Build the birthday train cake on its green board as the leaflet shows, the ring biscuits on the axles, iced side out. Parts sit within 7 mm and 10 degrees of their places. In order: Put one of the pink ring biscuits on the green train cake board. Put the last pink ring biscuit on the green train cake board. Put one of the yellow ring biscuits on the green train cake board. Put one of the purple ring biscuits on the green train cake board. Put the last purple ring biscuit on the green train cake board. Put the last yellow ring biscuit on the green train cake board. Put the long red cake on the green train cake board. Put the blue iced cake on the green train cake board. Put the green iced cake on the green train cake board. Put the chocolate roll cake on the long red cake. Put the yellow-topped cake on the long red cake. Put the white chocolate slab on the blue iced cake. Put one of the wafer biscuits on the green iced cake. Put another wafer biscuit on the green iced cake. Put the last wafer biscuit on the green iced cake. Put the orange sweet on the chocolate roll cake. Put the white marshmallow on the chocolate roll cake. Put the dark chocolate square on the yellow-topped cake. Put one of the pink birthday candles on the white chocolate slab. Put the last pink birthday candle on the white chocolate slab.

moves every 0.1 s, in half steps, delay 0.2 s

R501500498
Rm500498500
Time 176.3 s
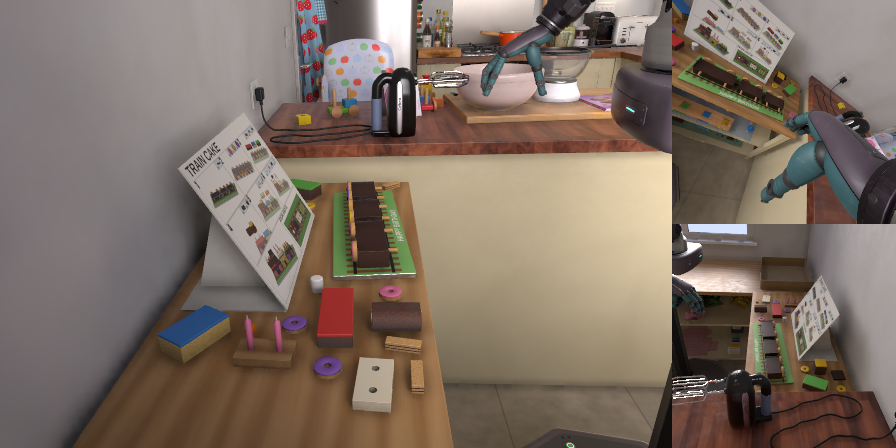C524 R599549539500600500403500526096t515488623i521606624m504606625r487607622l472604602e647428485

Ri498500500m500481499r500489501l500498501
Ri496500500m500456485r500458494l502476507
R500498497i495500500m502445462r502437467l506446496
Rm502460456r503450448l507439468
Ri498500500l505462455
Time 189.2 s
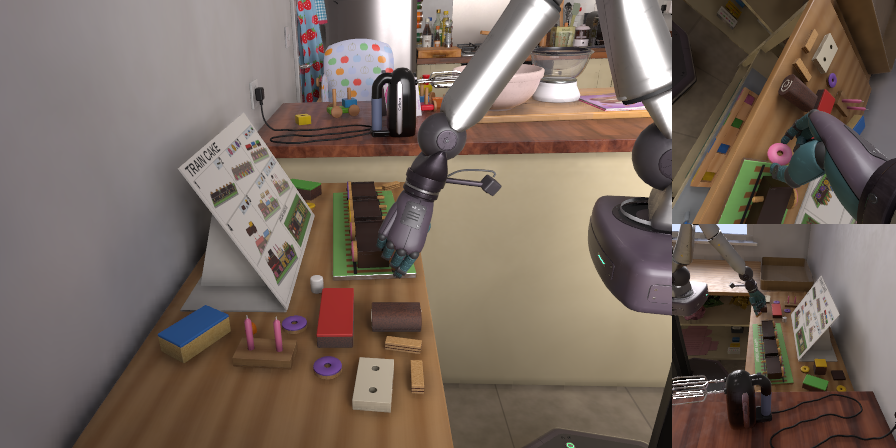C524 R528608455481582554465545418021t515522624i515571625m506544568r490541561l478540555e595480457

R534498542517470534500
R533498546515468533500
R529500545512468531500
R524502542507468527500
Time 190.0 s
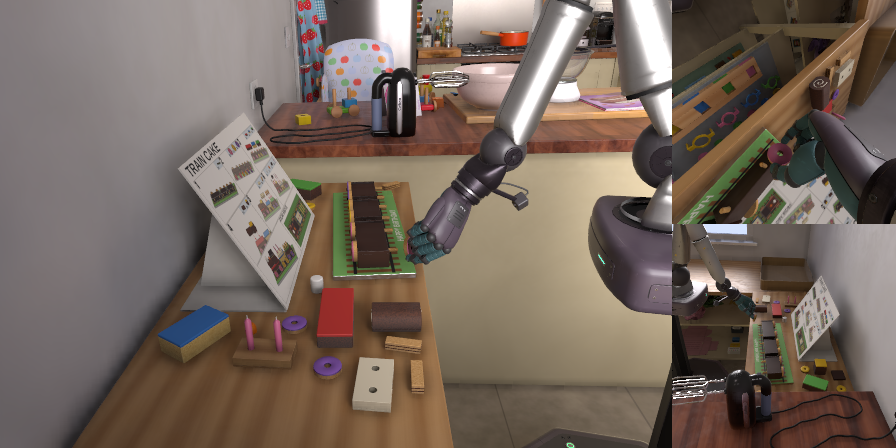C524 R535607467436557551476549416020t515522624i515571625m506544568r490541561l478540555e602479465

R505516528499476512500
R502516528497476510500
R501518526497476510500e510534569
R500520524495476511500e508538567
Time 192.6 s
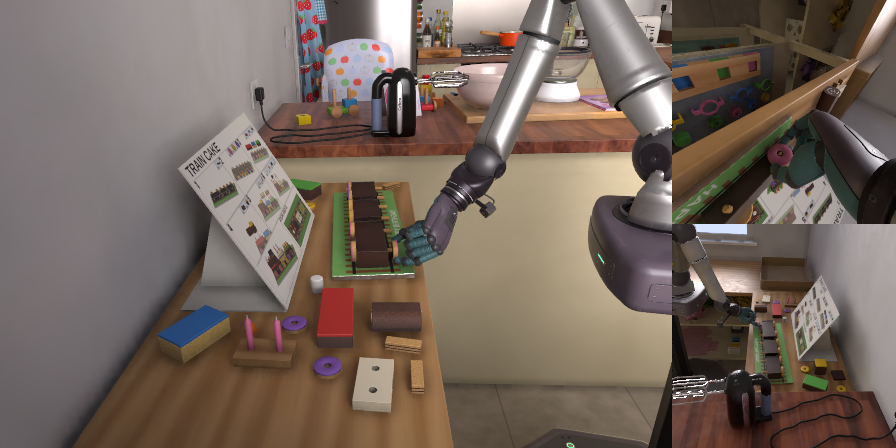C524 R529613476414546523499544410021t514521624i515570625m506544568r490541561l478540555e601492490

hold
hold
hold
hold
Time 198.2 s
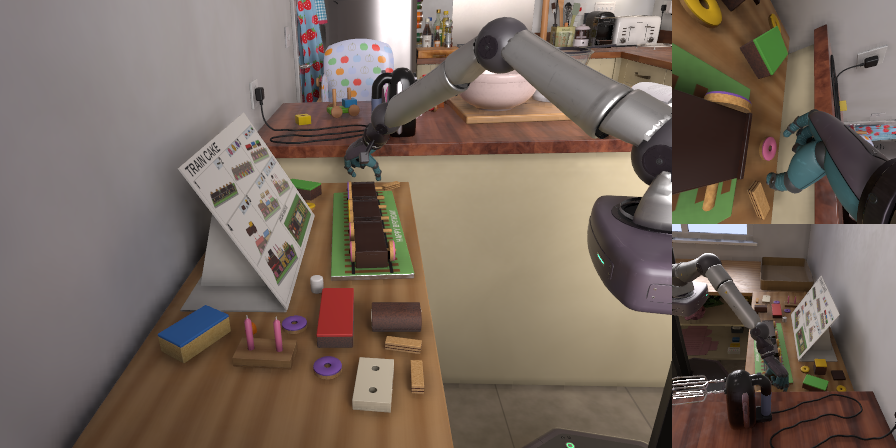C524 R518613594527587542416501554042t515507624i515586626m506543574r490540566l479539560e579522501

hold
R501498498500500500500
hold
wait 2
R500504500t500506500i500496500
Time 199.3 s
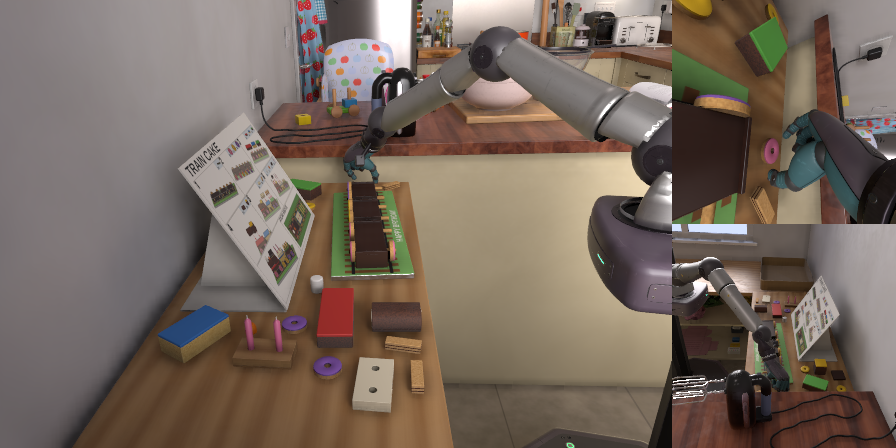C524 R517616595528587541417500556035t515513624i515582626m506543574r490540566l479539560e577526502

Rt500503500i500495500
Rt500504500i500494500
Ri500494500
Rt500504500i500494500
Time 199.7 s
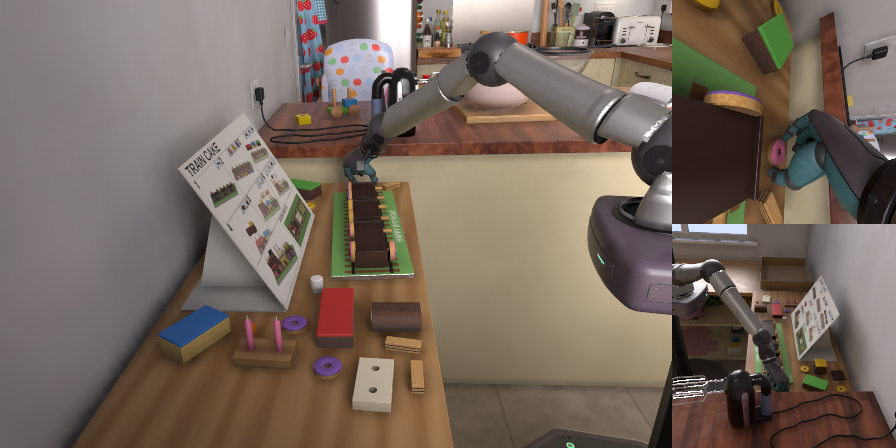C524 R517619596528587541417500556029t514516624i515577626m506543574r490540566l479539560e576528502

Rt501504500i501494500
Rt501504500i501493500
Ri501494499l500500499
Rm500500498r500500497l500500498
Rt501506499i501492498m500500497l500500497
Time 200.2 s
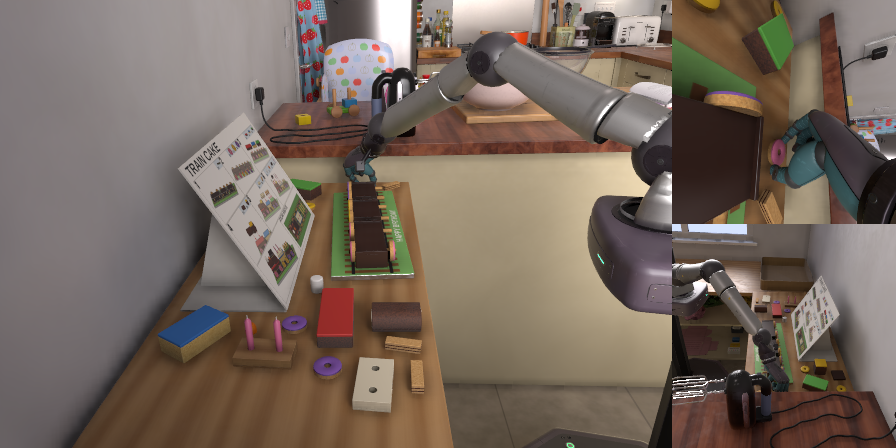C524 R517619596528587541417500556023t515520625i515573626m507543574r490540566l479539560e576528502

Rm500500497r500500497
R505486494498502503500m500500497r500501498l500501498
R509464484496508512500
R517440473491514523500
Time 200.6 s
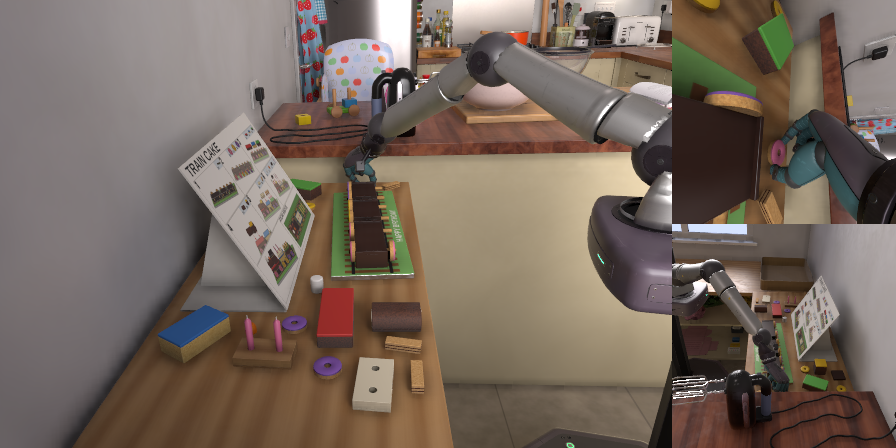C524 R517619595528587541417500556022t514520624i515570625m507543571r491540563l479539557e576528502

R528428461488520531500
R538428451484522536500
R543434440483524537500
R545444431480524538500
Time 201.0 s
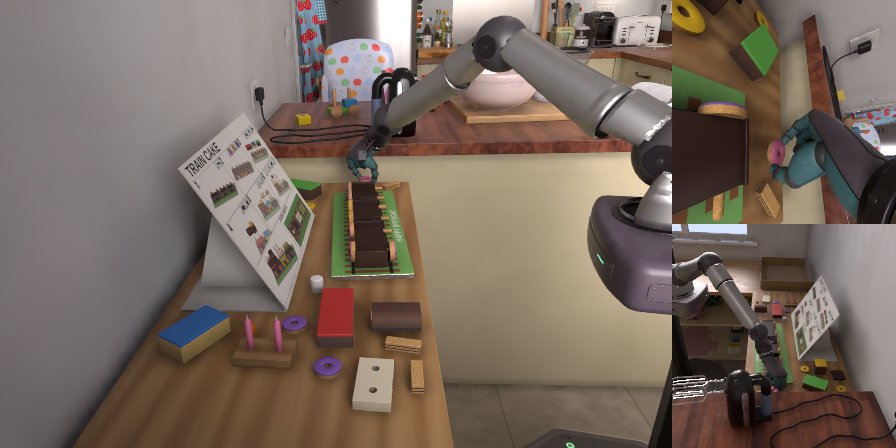C524 R519612592521591536421494561021t515520624i515570625m507543569r491541562l479540556e579519500

R543456423480524538500
R542468417479524539500
R539478412478524538500
R535486410478522538500
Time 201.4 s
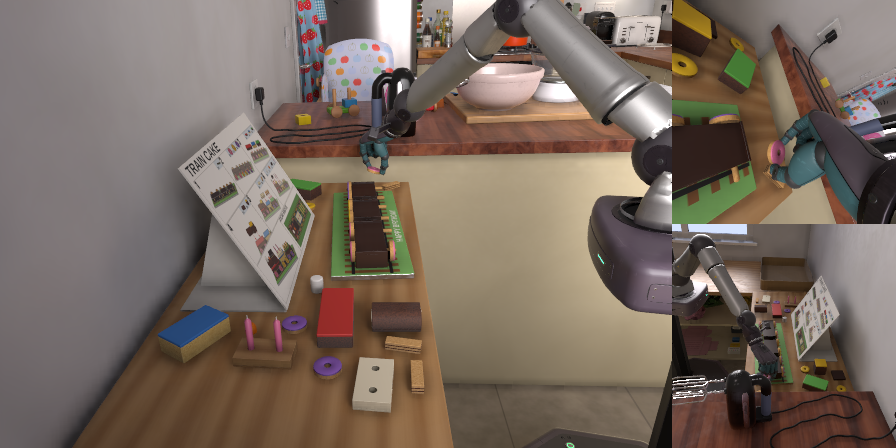C524 R524604582507596527431485571021t515521624i515569625m507543569r491541562l479540556e586504492

R532492407478522538500
R529500405478520538500
R527504404476520537500
R527508404476520537500
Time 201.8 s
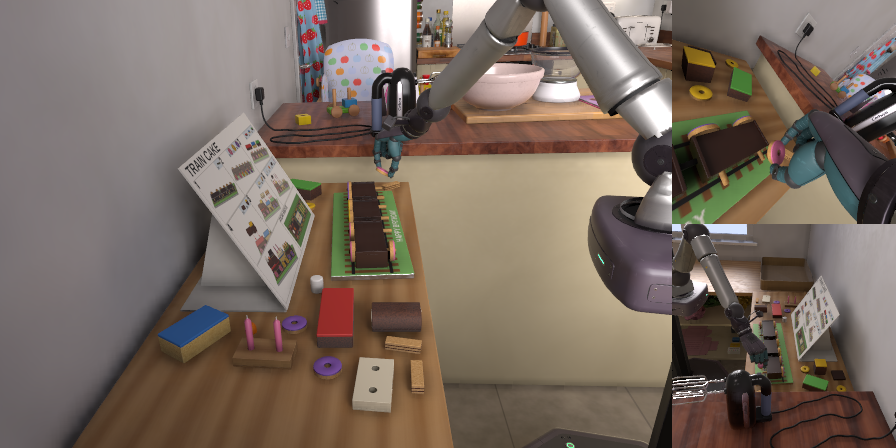C524 R529600568488598515445480581020t515521624i515569625m507543569r491541562l479540556e591494485

R527510404476522537500
R527512401476522537500
R527512401478522538500
R525514400476520540500t499505500i500496500m500500499r499500499l500500499
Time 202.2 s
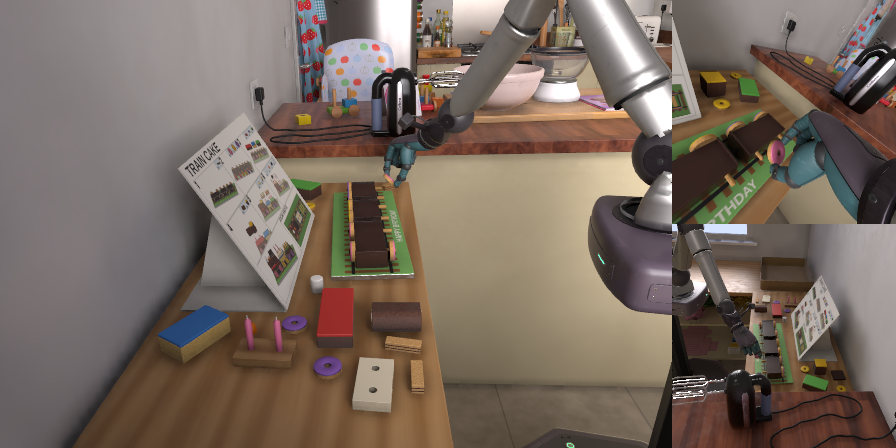C524 R533601550465594505462481590020t515521624i515569625m507543569r491541562l479540556e596489481

R525514400476520540500
R522516400475520539500
R518516400474520536500e497506508
R514520402474518536500e488514516
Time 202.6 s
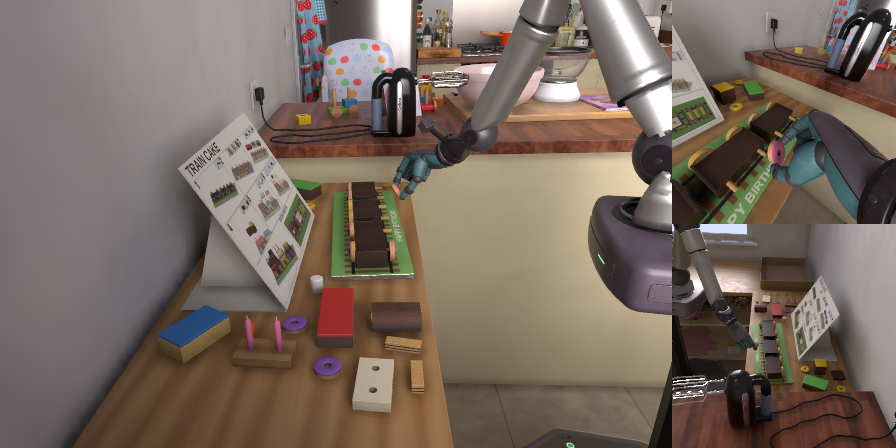C524 R536603533445584499477486596020t514521625i515569626m507543568r490541561l478540555e600486480

R508524403473518537500
R500532407473518537500
R493538414472518536500t501505499
R486540426474516533500
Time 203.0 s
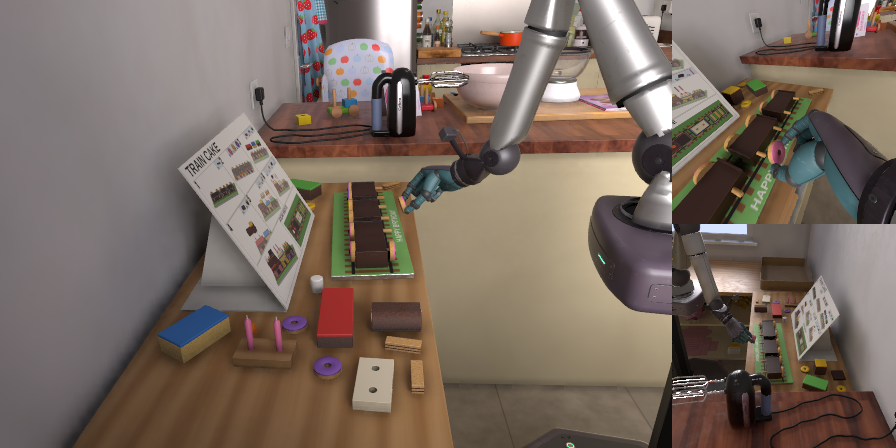C524 R538605518431572495488495599020t514522625i515569626m507543568r490541561l478540555e598488482

R483538441479514526500
R486528461486510519500
R492516480492504511500
hold
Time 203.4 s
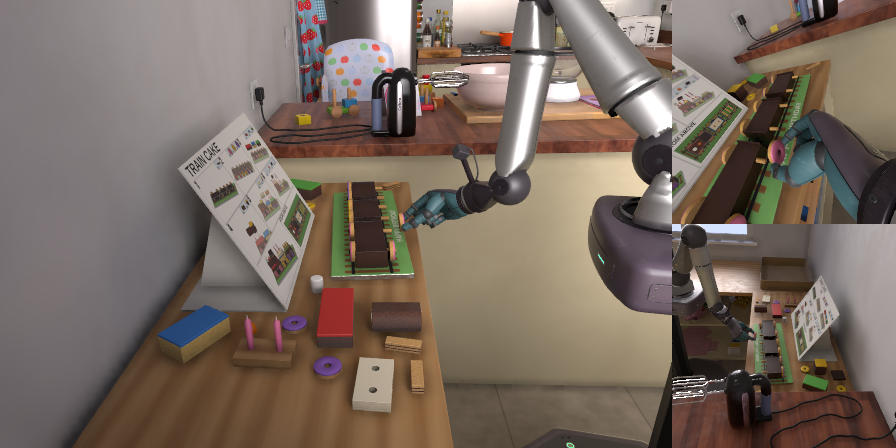C524 R535612504416554493499510599019t514522625i515570626m507543568r490541561l478540555e591498490

R501500498
hold
hold
hold
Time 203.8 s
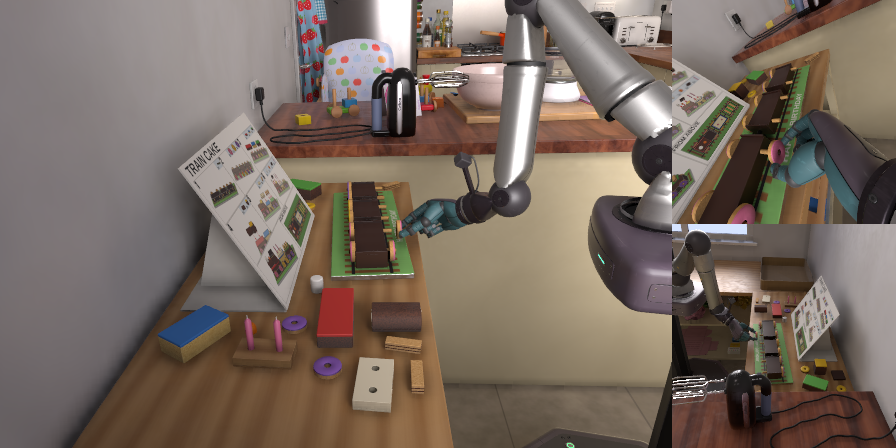C524 R534614501413549493500514599019t515522624i515570626m507543568r490541561l478540555e589502493

hold
R497500498
R492502497500500497500
R487502498
R486500499
R486500499
R486500499
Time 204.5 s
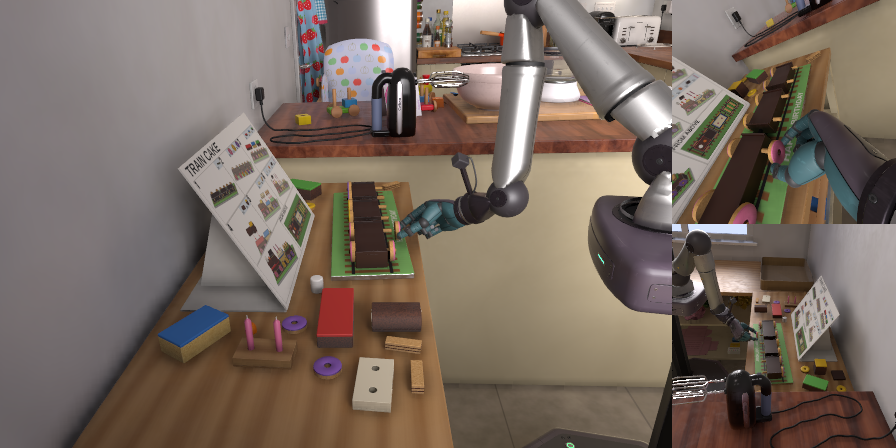C524 R532614501414550493500514599019t515522624i515570626m507543568r490541561l478540555e588502492

R484500498
R484498498
R484498498
R486498499
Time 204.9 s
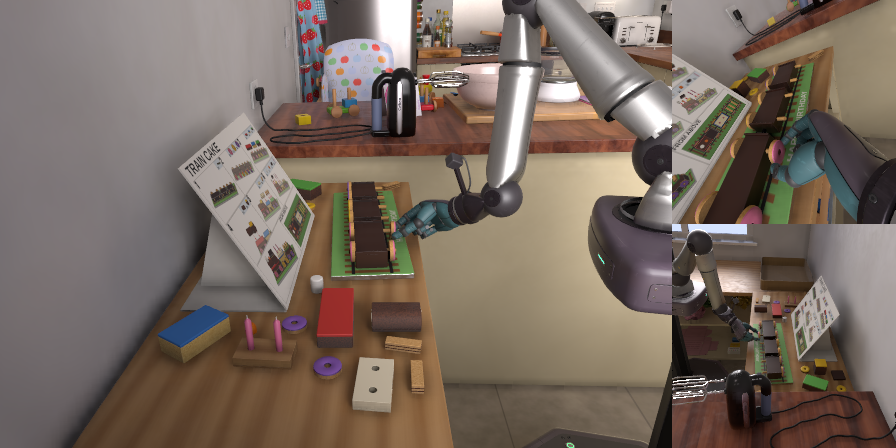C524 R530614501414550493500514599019t515522624i515569626m507543568r490541561l478540555e587502491

hold
R496500499
hold
hold
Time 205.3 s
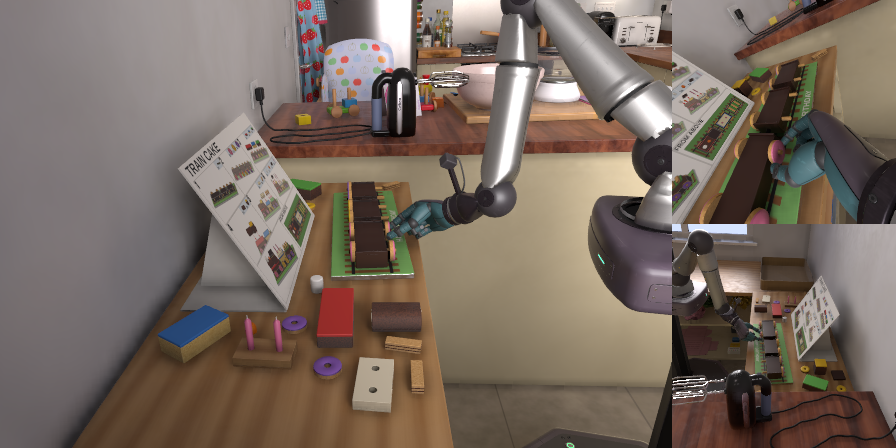C524 R527614501414550493500514599019t515522624i515569626m507543568r490541561l478540555e586502491

hold
hold
hold
hold
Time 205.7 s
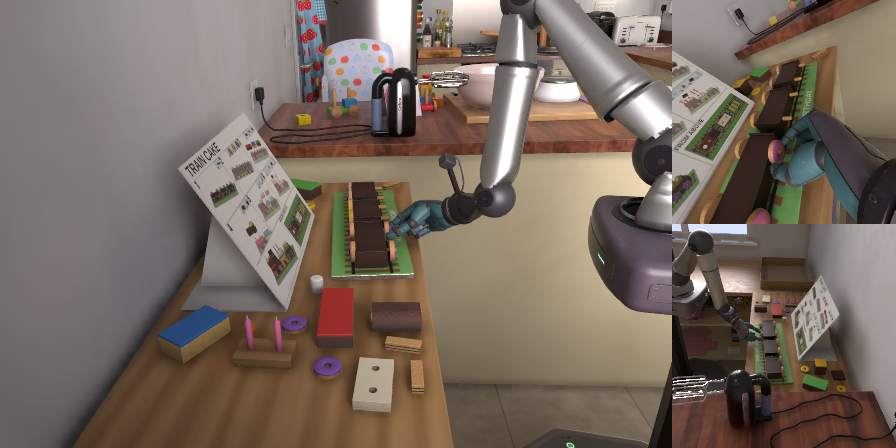C524 R527614501414550493500514599019t515522624i515569626m507543568r490541561l478540555e586502491

hold
hold
hold
hold
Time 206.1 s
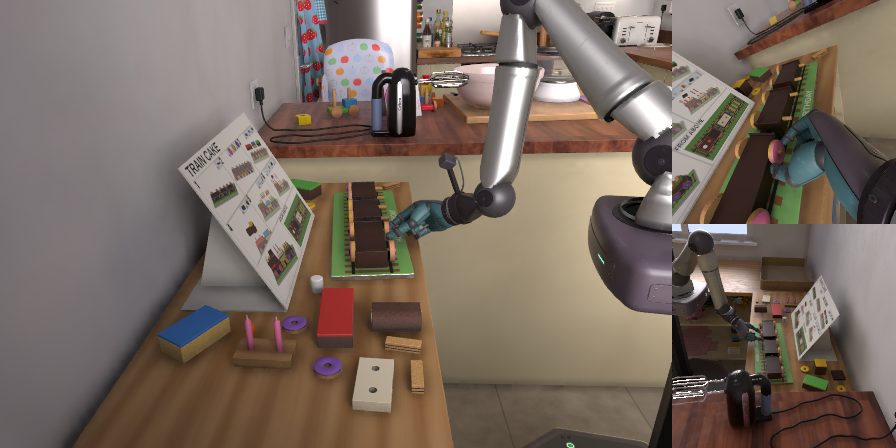C524 R527614501414550493500514599019t515522624i515569626m507543568r490541561l478540555e586502491

hold
Rt500502499i501497499
Rt500501500i500499500
Rt500498500i500502500
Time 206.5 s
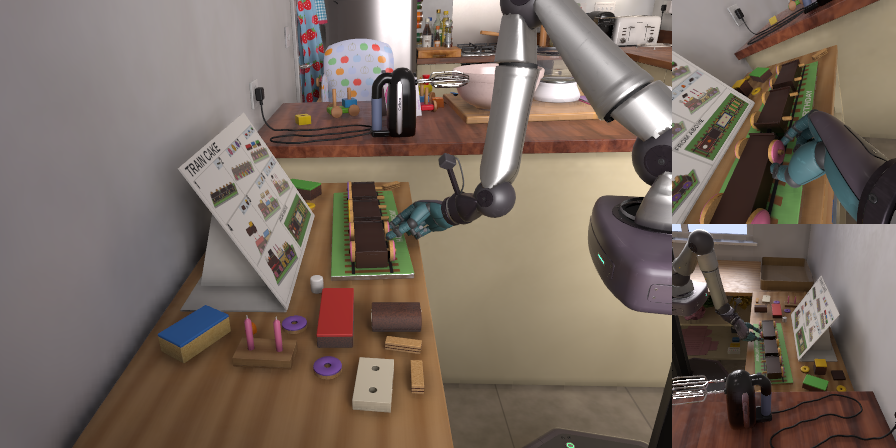C524 R527614501414550493500514599019t515522624i515569626m507543568r490541561l478540555e586502491

Rt500496500i500504500
Rt500492500i500510500m500500501r500500501l500500501
Rm500500503r500500502l500500502
Rt500497500i500505500m500500505
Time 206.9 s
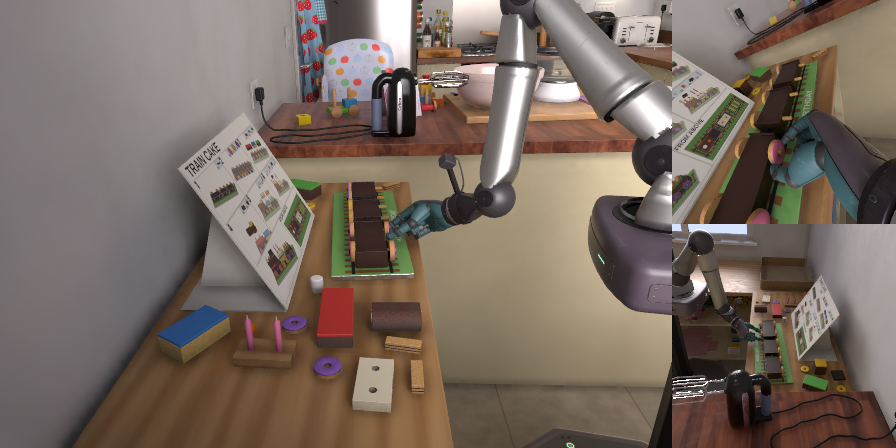C524 R527614501414550493500514599023t515520624i515572626m507543568r490541561l478540555e586502491

Ri500500499r500500502l500500502
R510494500t500493500i500507500m500500503r500500502
R529482501501498498500i500507500r500500502l501500501
R540464506503496495500r500500502l501500501
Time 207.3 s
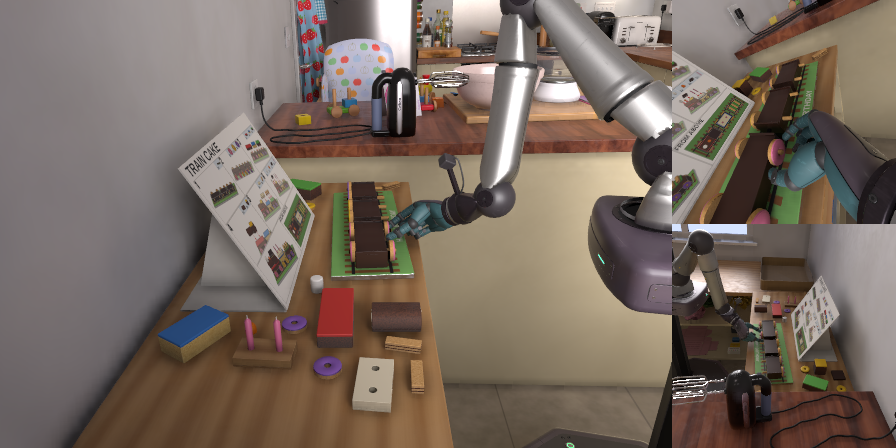C524 R527614501414550493500514599032t515514624i515579626m507543573r490541563l478540557e586502491

R530442519507492490500
R506430536510488485500l500499501
R477430552513486482500
R451440568513486482500
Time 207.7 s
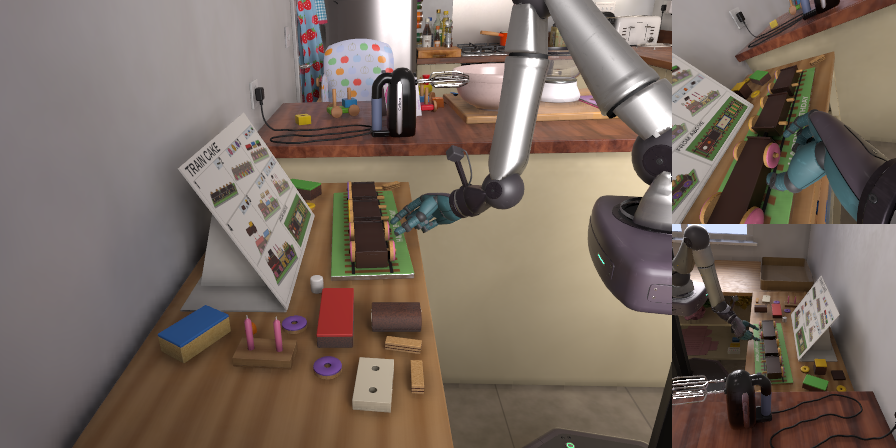C524 R531610502415552492499513599042t515507624i515586626m507543574r490541565l478540559e591496488

R428456579512484479500
R414470589512482479500l501500500
R406482593511482478500
R405492594510482480500
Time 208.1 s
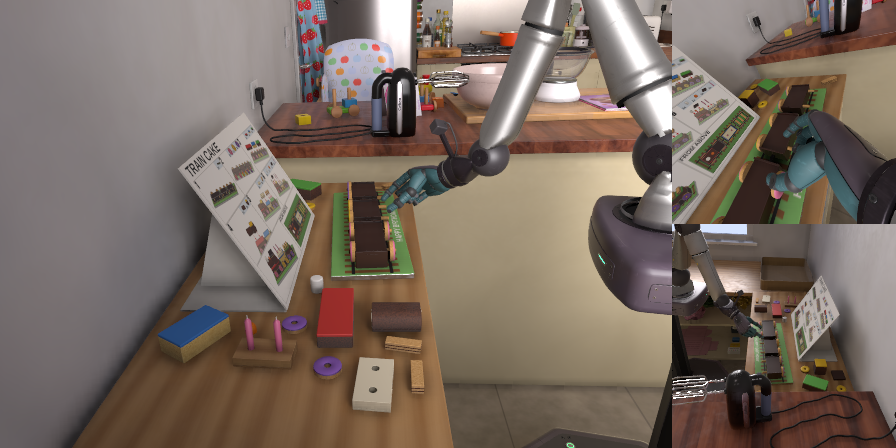C524 R525600512422561489491506599043t515507624i515586626m507543574r490541566l478539559e599487480

R406496593510482480500
R411500589510482480500
R417504585508482481500
R421508583508482481500
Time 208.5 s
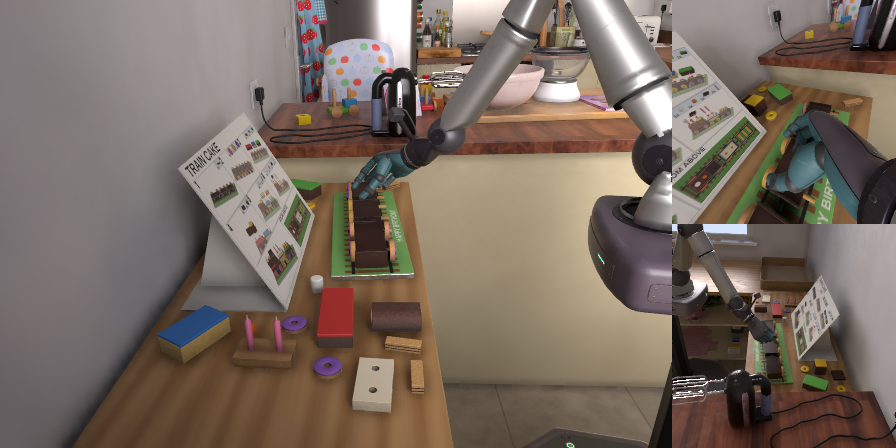C524 R510599527431571485481503598043t515507624i515586626m507543574r490541566l479539559e595490483

R423514580507482483500
R428520576509482484500
R431528571508484486500
R437538568507484487500
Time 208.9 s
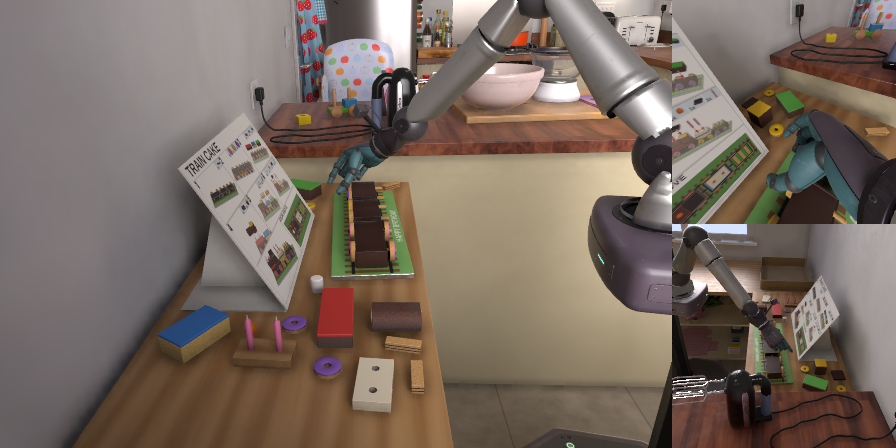C524 R496600541442579481471501596043t515507624i515586626m507543574r490541566l479539559e590499491

R440546563505486489500
R449550554506486492500
R460546542505490494500
R472536529503492495500
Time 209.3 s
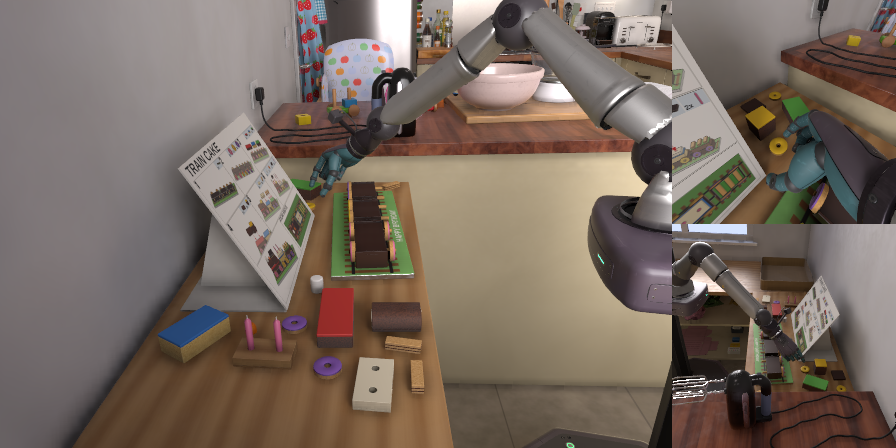C524 R486607553451584479461501592043t515507624i515586626m507543574r490541566l479539559e585514501

R485522514
hold
hold
hold
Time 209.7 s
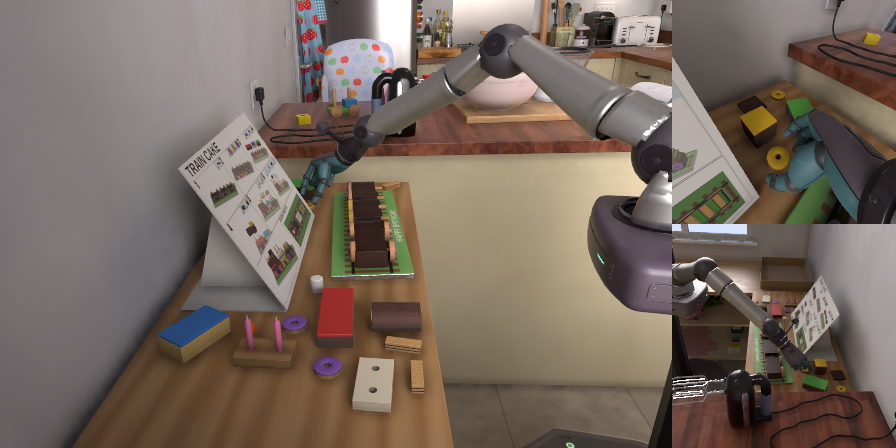C524 R480614559455586478457501590043t515507624i515586626m507543574r490541566l479539559e582526506

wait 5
R500496497
hold
hold
hold
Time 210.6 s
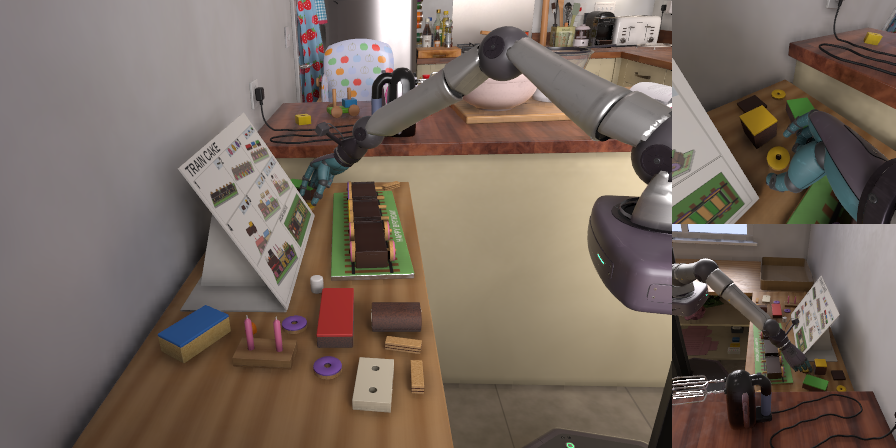C524 R480614559455586478457500590043t515507624i515586626m507543574r490541566l479539559e582526506

R500506497t500503500i500497500
R498516499503500500500t500504500i500496500
R498528499t500504500i500496500
R500530497t500504500i500495500
R501524498t500504500i500495500
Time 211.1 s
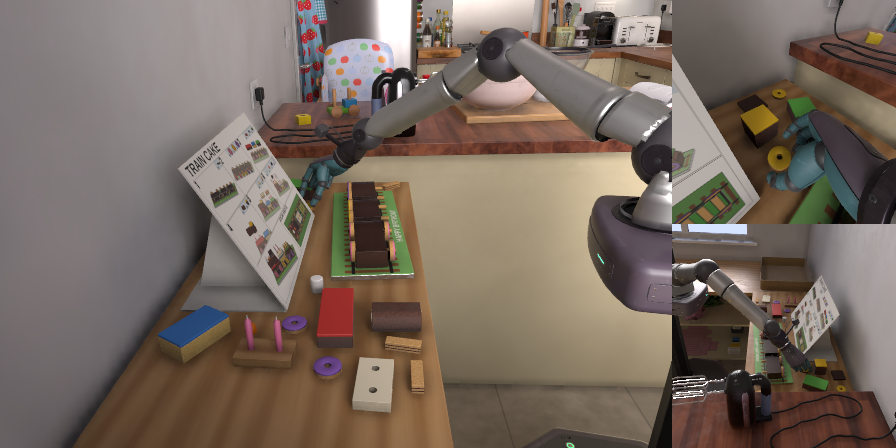C524 R479615559455587478457500590038t515510624i515583626m507543574r490541566l479539559e581527505

Ri500495500
Rt500503500i500495500
Rt500504500i500494500
Rt500504500i500494500
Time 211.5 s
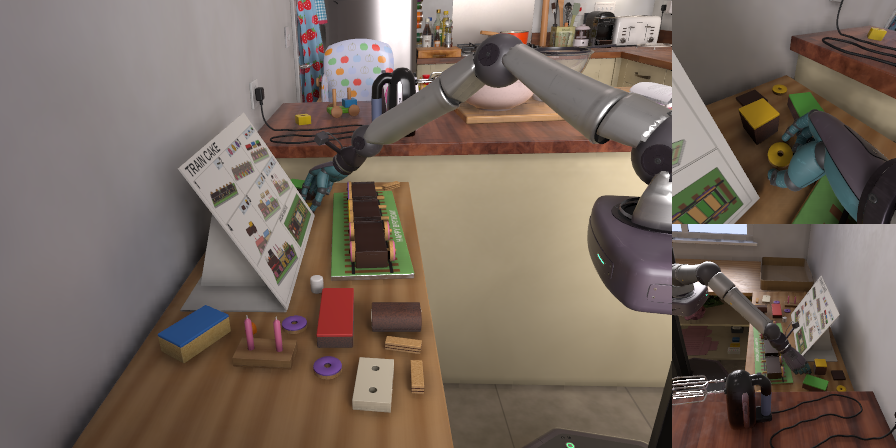C524 R479619559455587479456499590032t515513624i515577626m507543574r490541566l479539559e580529506

Rt500505500i500494500
Rt499505500i500494500
Rt499505500i500494500
Rt499503500i500495499
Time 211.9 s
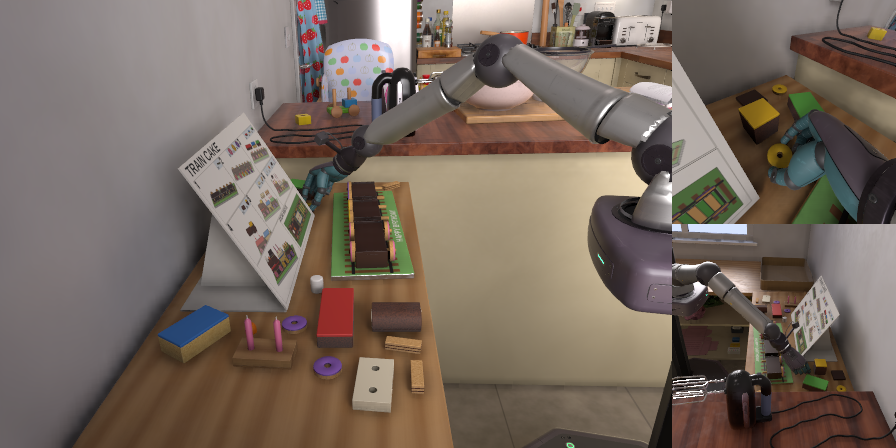C524 R479619559455587479457500590026t516516625i515571626m507543574r490541566l479539559e580529506

Rt500504499i501495498m500500498r500500498l500500498
Rt500507499i501493498m500500497r500500497
Rm500500497l500500497
Rm500500497r500500497
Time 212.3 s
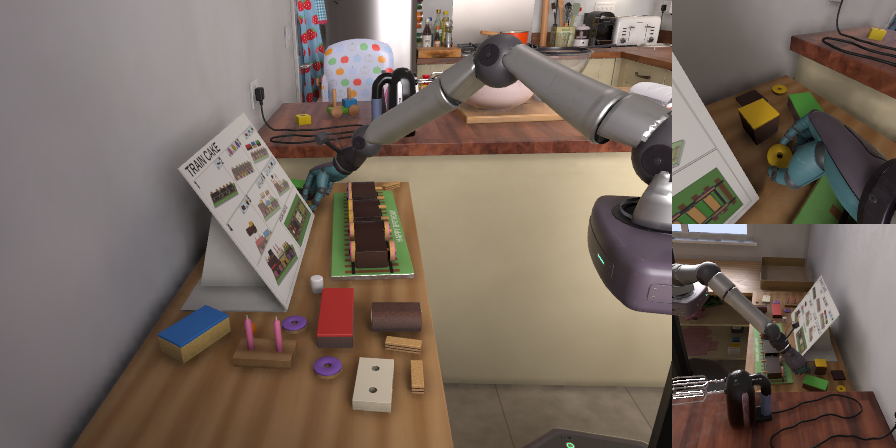C524 R479619559455587479457499590024t516517625i515569626m507543573r490541565l479539559e580529506

hold
R502492497504496501500
R507478493513492499500m500501499r500501499l500501499
R511466491524484500500
R517458487533480499500
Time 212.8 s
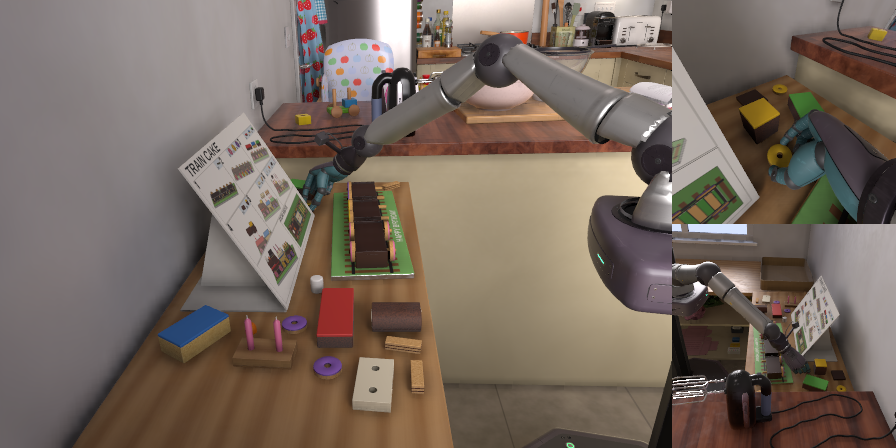C524 R479619559455587479456499590023t516518624i515568625m507543569r490541561l478539556e580529506

R520458485537476500500
R523458482540472499500
R525460479540472499500
R525462476540470499500
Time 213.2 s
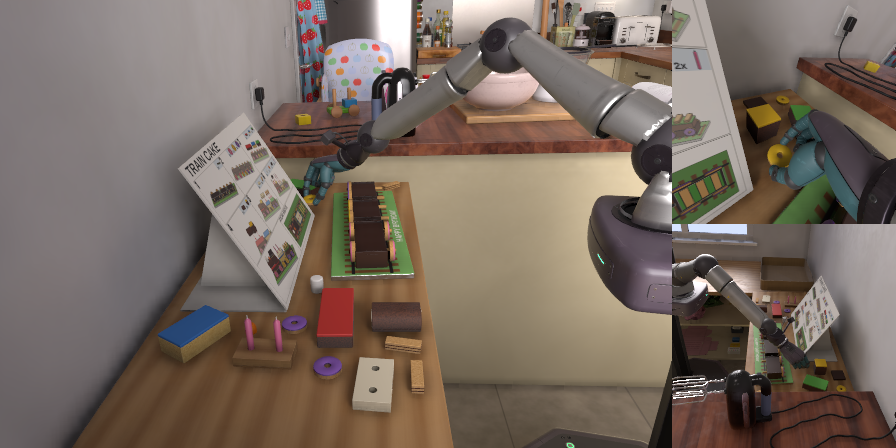C524 R482613558458590490446483582022t515518624i515568625m507544569r490541561l478540555e582522504

R526464474538470498500
R525466471538470498500
R527466470537470500500e514462481
R528468468537468500500
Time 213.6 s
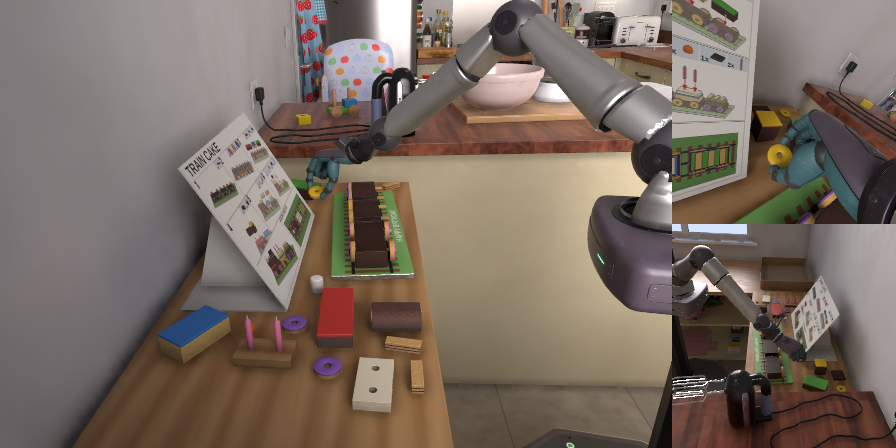C524 R486607554459591504433467566022t515519624i515567625m507544569r490541561l478540555e585514501

R529470467537468500500
R531472468537468500500
R531476468537468500500
R531478468537468500500
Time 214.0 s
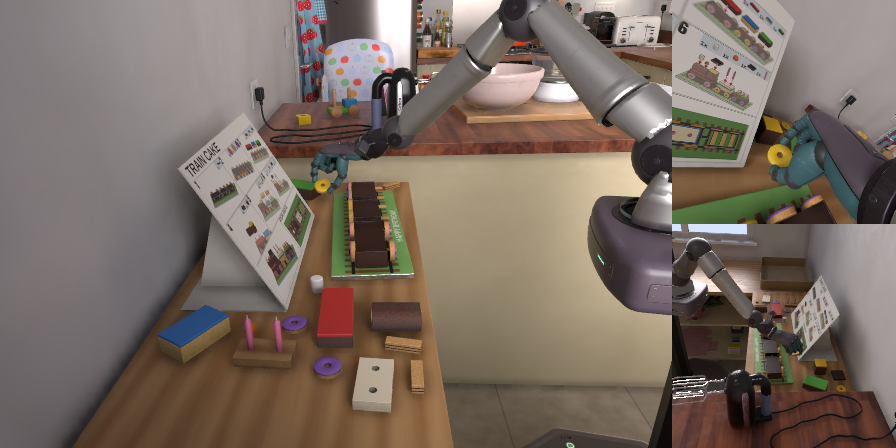C524 R490602550458589517422455544022t515519624i515567625m507544569r490541561l478540555e588508498

R533480467536468498500
R535482468536468498500
R538486471536466498500
R539488474536466498500t501505499
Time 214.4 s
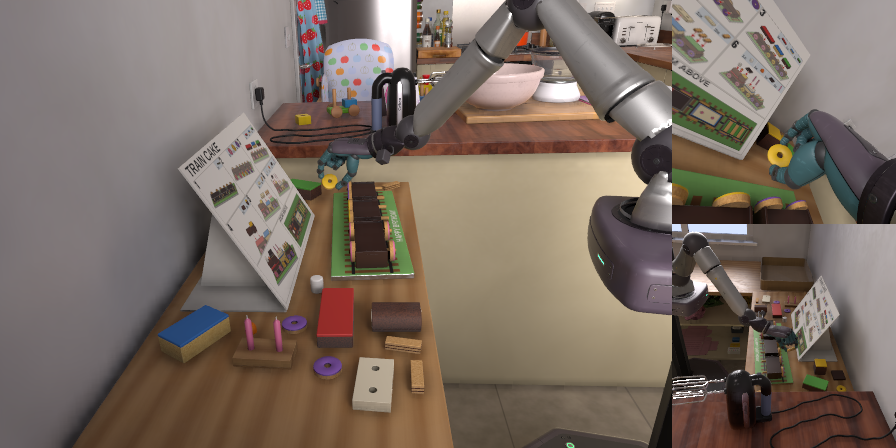C524 R494598546455586526417450523022t515519624i515567625m507544569r490541561l478540555e591503495

R540490475534466500500
R543492474534466500500
R546494474534466500500
R546498474534464500500
